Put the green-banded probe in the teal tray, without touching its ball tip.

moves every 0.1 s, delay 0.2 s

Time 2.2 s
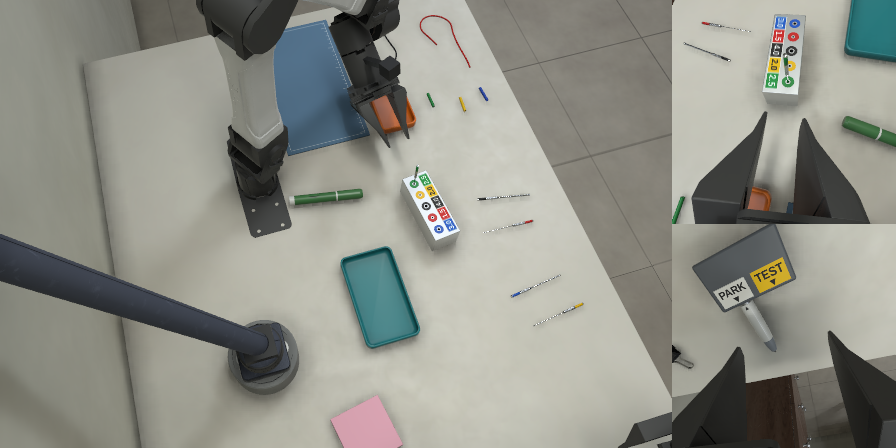C565 R591704259500600500473500596075 L530709385541560431412507453030

hold
hold
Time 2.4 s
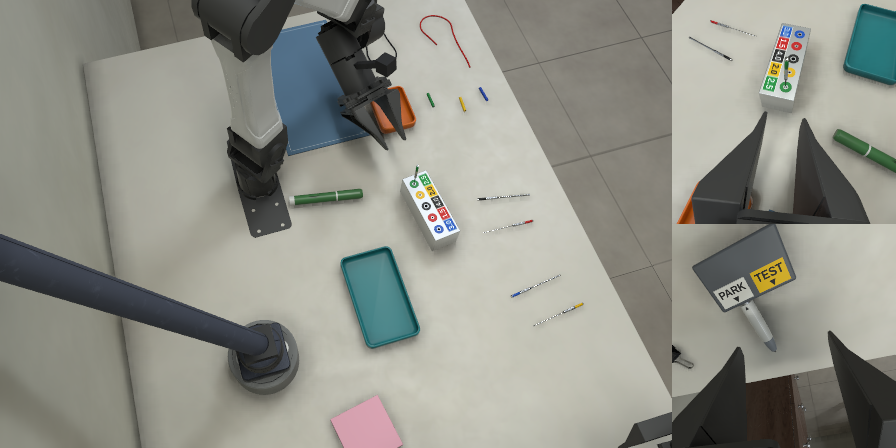C565 R591704259500600500473500596075 L529709385546556431416501445030

hold
L506502491496499502496
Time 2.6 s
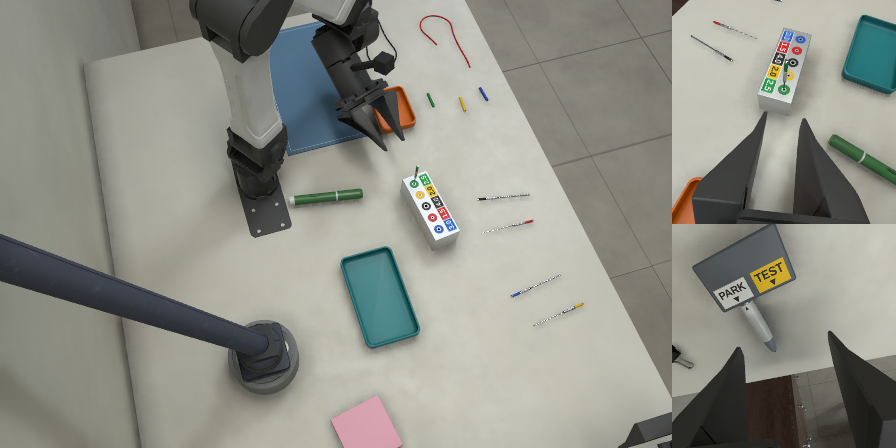C565 R591704259500600500473500596075 L529709385547555431417500444030

L512505482493497505492
L515506477493497505500
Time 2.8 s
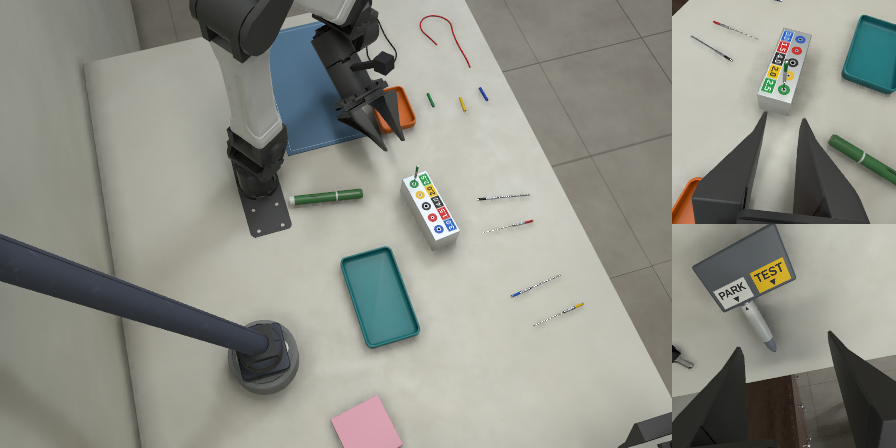C565 R591704259500600500473500596075 L530710383546554430417497444022

L515505478494497504500
L513502481
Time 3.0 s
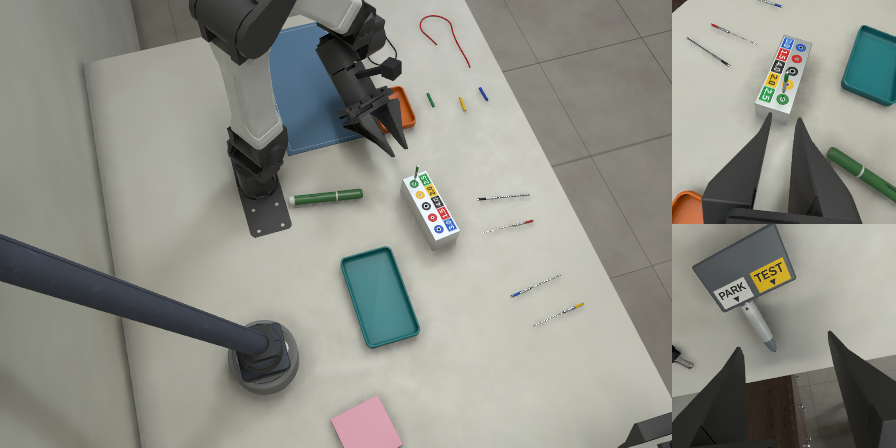C565 R591704259500600500473500596075 L532711379546553429419493442022

L510500486
L506499491
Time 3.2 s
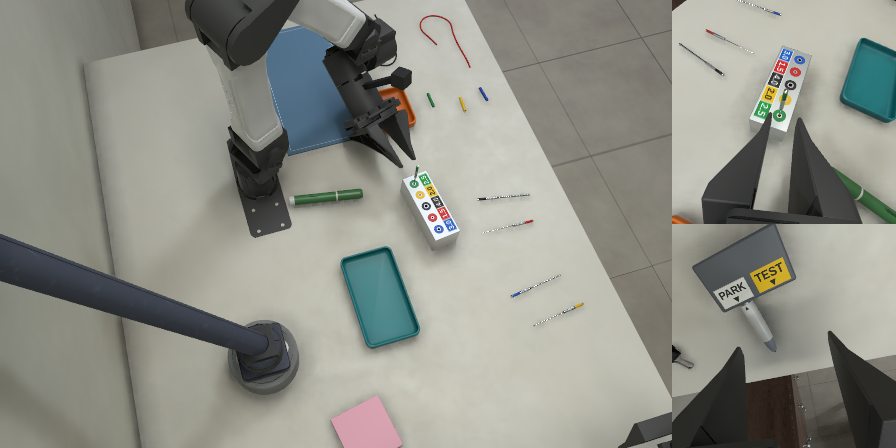C565 R591704259500600500473500596075 L535712376546552428419490442022

L504500494499500501497
hold
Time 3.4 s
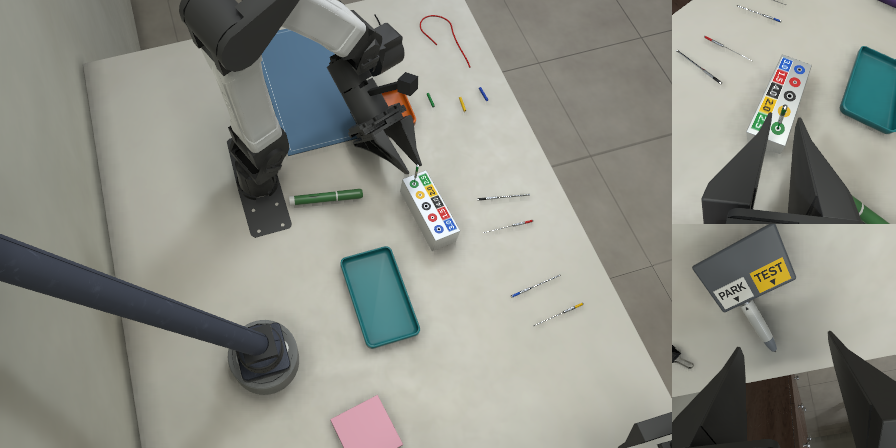C565 R591704259500600500473500596075 L536711373546552428419490442021

hold
hold
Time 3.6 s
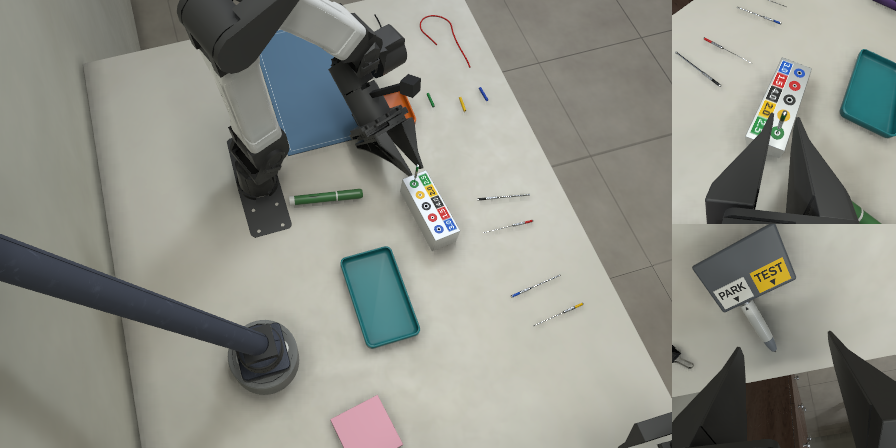C565 R591704259500600500473500596075 L537712373545552428419489442019

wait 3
L501499500499499500481
hold
L501499500500500500500
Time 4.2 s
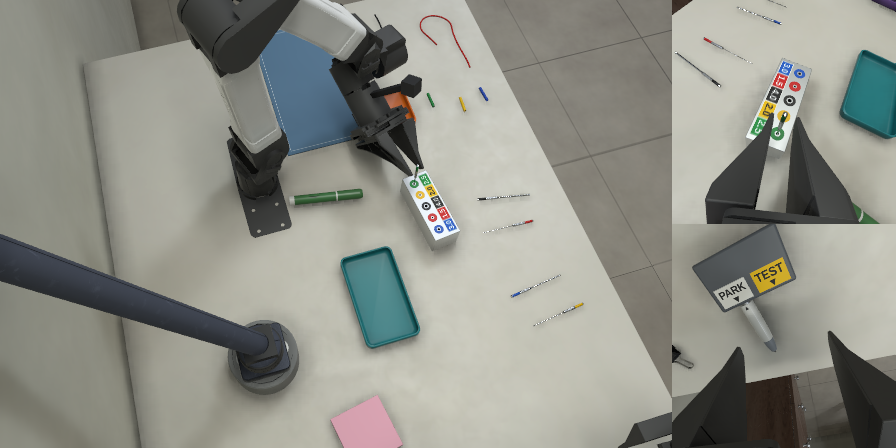C565 R591704259500600500473500596075 L537712373546552428420489442014

L500501500
L500500500
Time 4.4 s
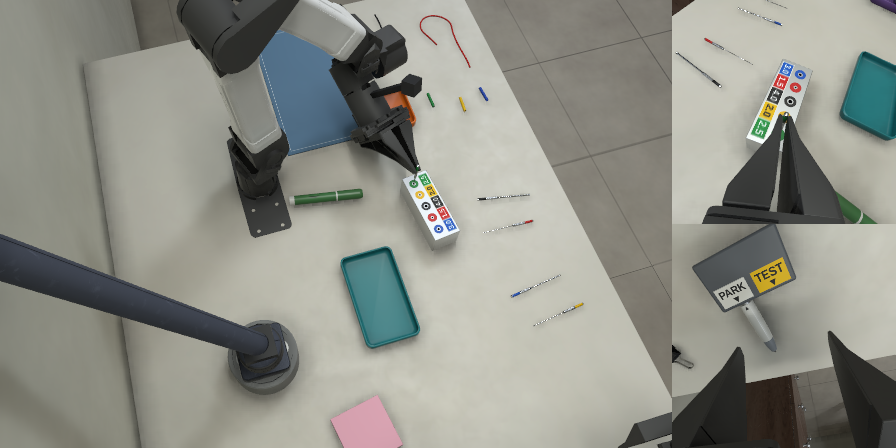C565 R591704259500600500473500596075 L537711373546551427420488441002

L500496500
L500492500
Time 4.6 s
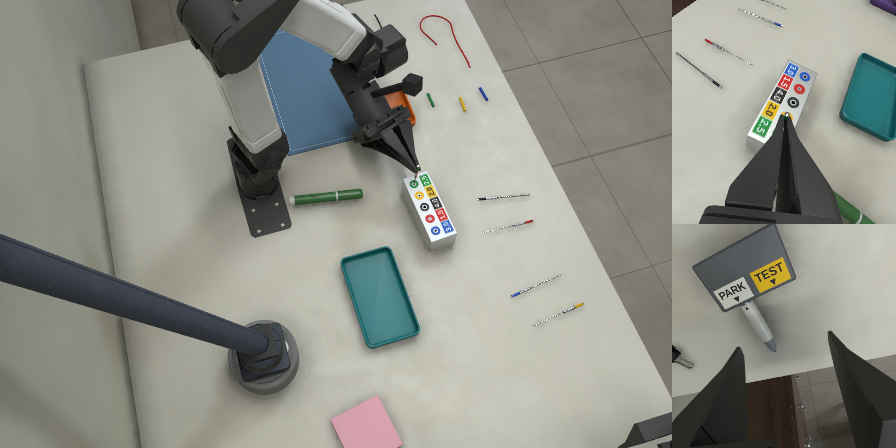C565 R591704259500600500473500596075 L537711373546551427420488441002

L501486500
L501483500
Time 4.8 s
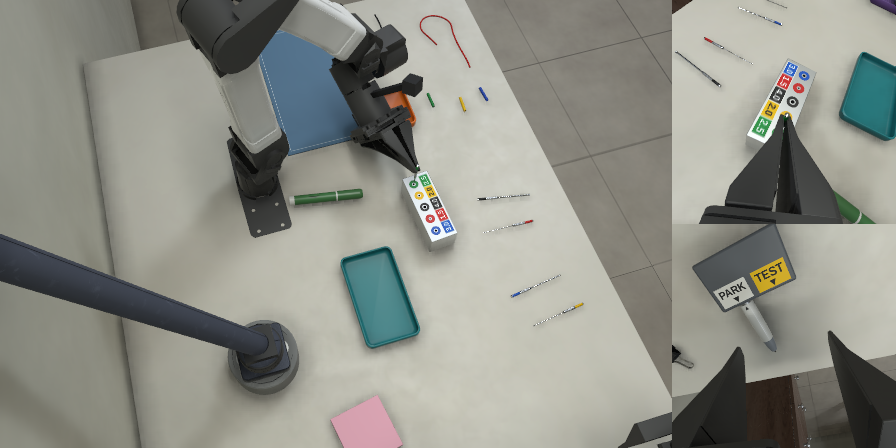C565 R591704259500600500473500596075 L537711373545552428420488441002

L501479500
L501476500
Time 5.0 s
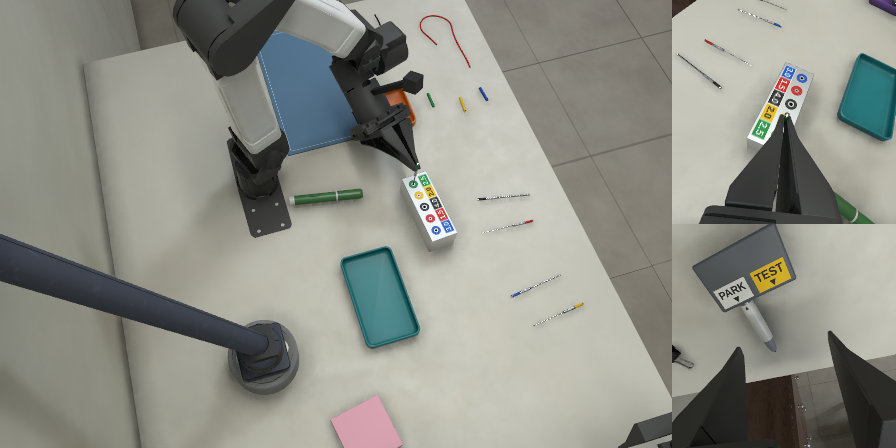C565 R591704259500600500473500596075 L537708373545552428420488441002

L501475500
L501477500
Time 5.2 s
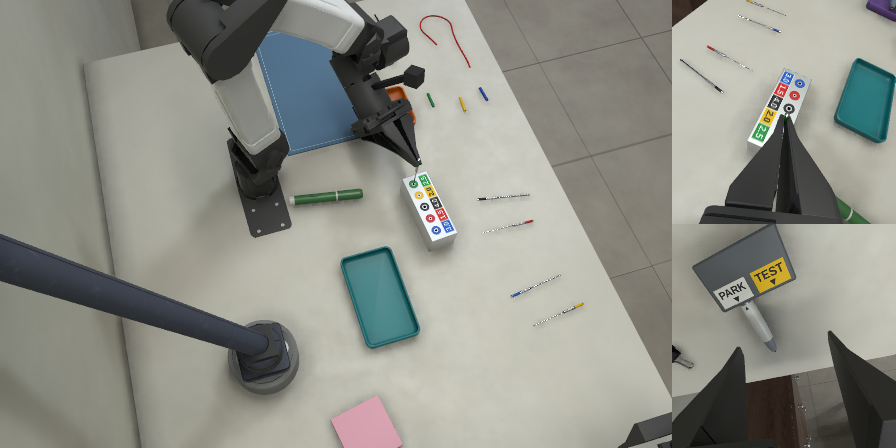C565 R591704259500600500473500596075 L537705373545552428420488441002

L500484500
hold
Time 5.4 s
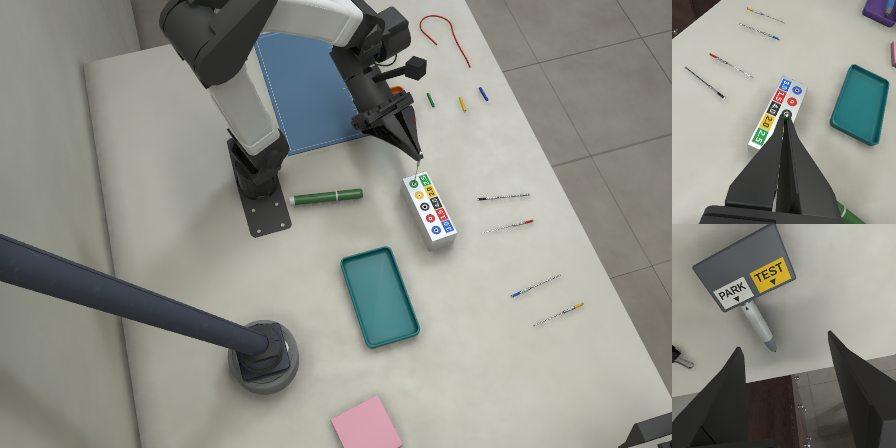C565 R591704259500600500473500596075 L537700373545552428420489441002

hold
hold
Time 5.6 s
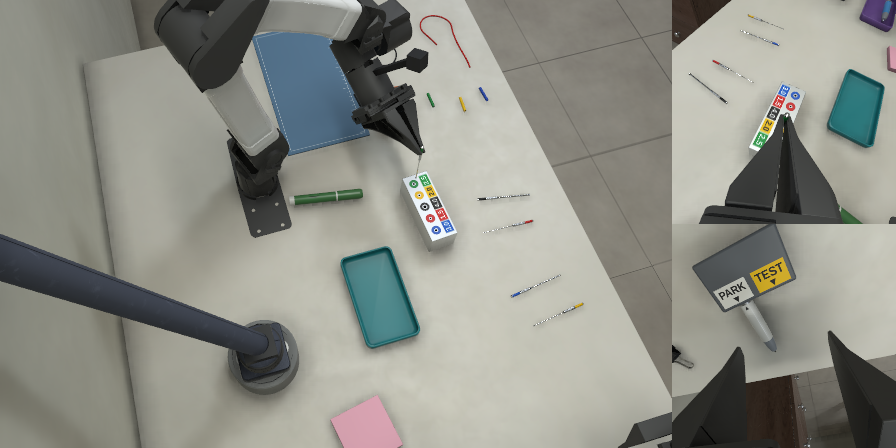C565 R591704259500600500473500596075 L537698373546552428420489441002

L498499493504505496500
L495499485509512493500
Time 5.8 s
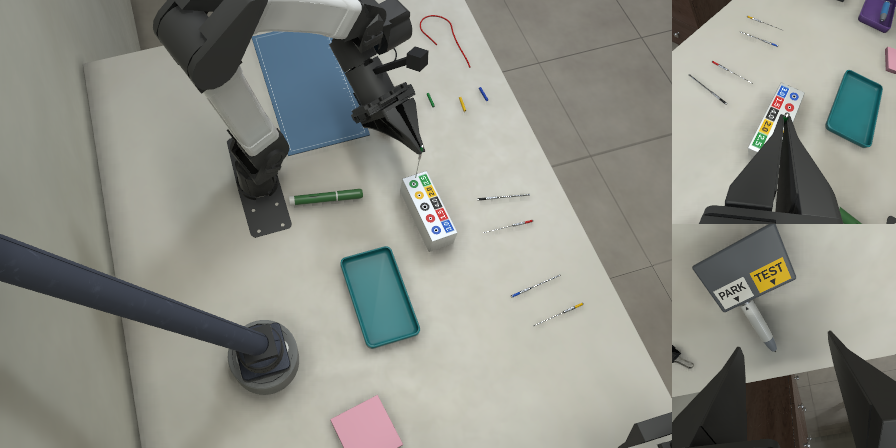C565 R591704259500600500473500596075 L537698373545552428420489441002

L491499477514519489500
L487499472518524487500
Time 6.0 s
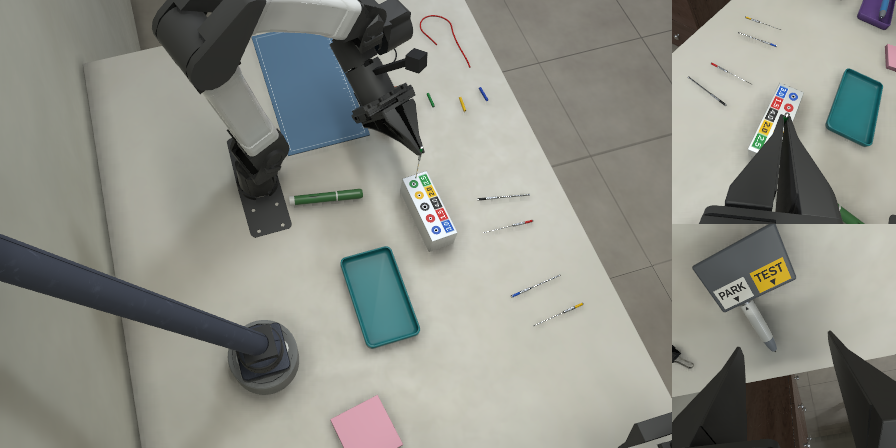C565 R591704259500600500473500596075 L536697370541555427414497449002

L485499470519526485500
L485500471519527484500
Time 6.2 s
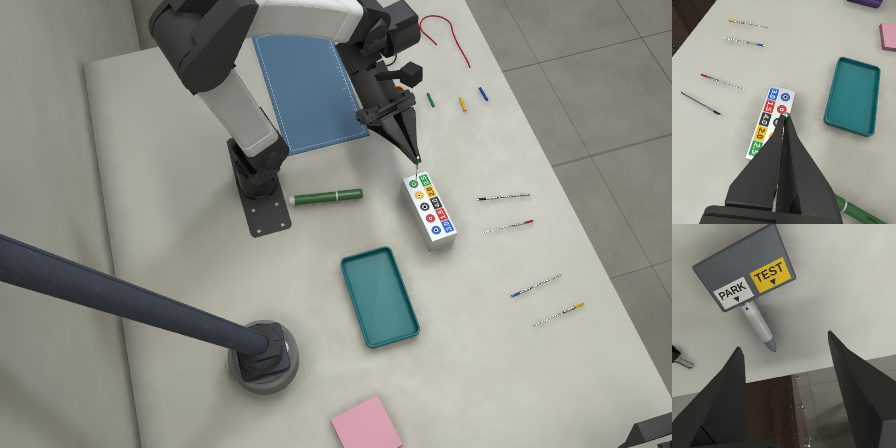C565 R591704259500600500473500596075 L533697364535560428407511464002

L484503473519528484500
L484505476518528484500
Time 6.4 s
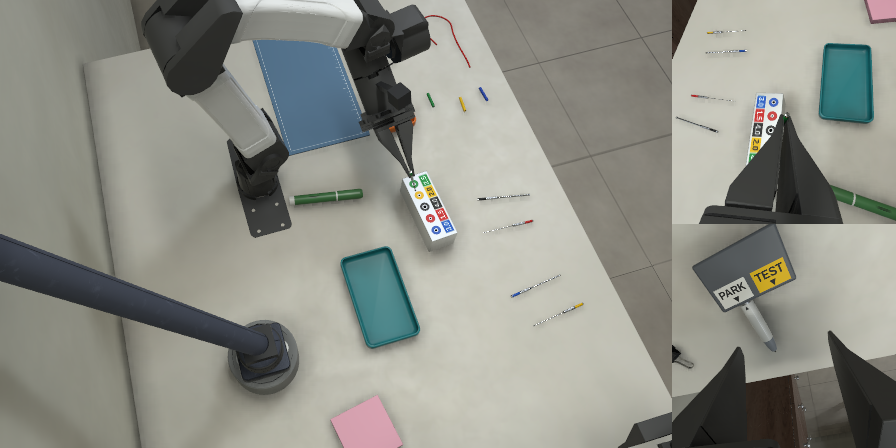C565 R591704259500600500473500596075 L530697360530564429405521479002

L484508479518528483500
L485510481517528482500
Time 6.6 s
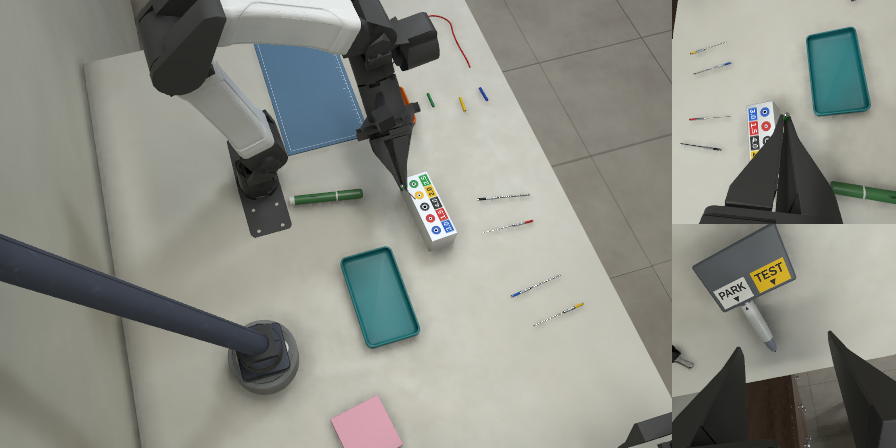C565 R591704259500600500473500596075 L527698355524569432405532499002

L486511483516528481500
L487512485515529482500
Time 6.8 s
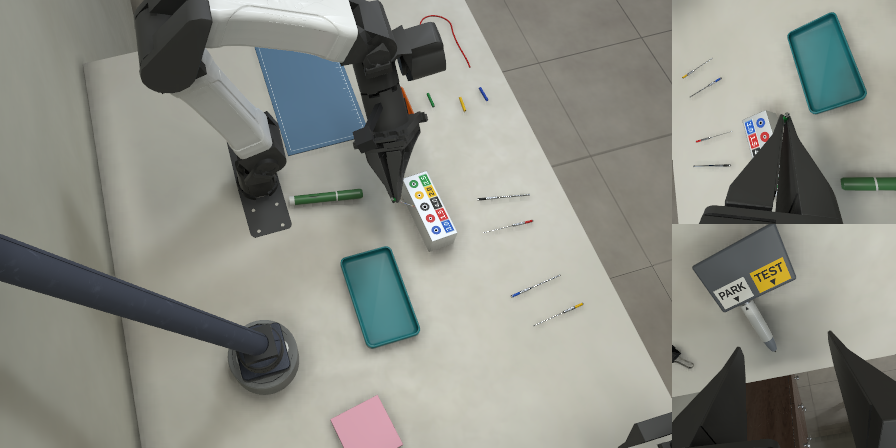C565 R591704259500600500473500596075 L524700352520574436411542521002

L488515487515529482500
L488517488515529481500
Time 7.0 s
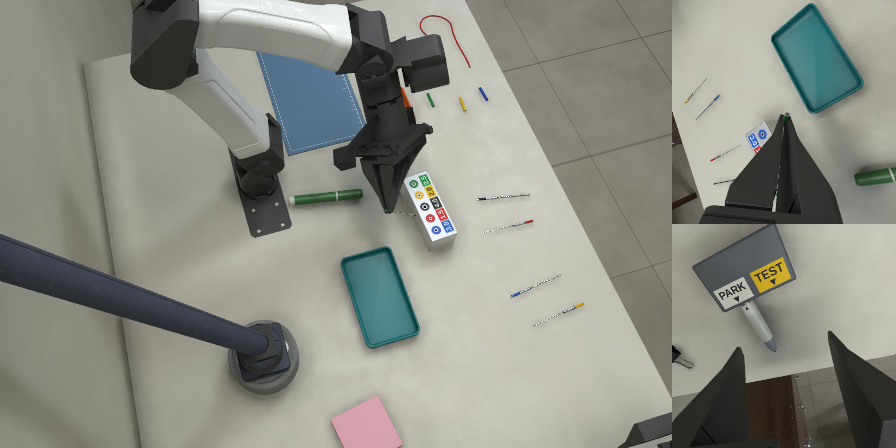C565 R591704259500600500473500596075 L521702349517578439423549541002

L489519489514529481500
L489520490513529481500
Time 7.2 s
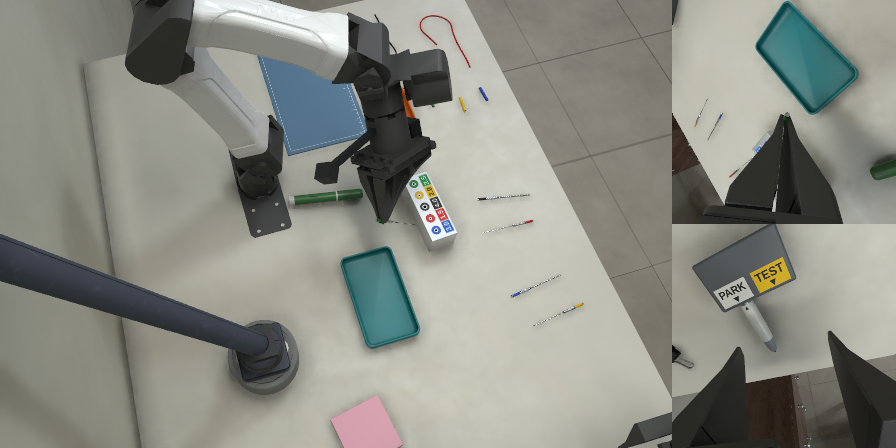C565 R591704259500600500473500596075 L518706346516582445443553563002

L491521491513530481500
L492521492513530481500
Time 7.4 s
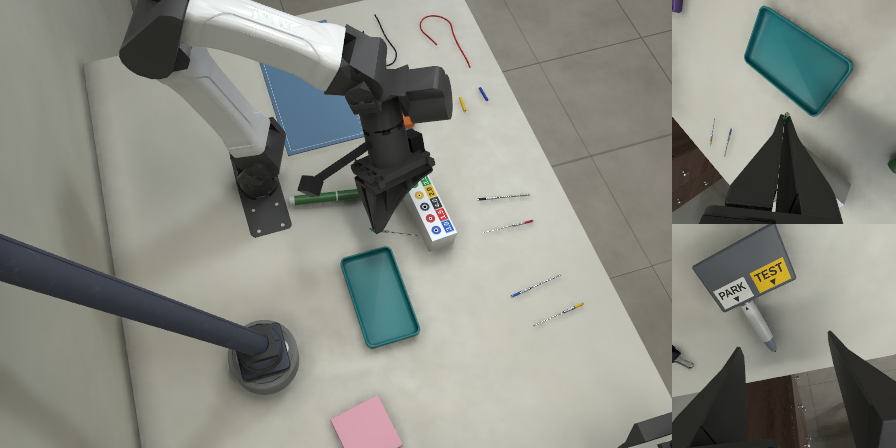C565 R591704259500600500473500596075 L517709345515584448458553573002

L494521493513529481500
L494521493512529481500
